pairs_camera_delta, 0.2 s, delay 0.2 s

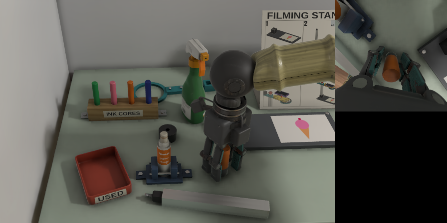R 117 112 882, -1 78 63, 82 -35 45, 45. Camera 663, 0 -78 -62

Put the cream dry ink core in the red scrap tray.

position x=+0 y=-44 z=-34
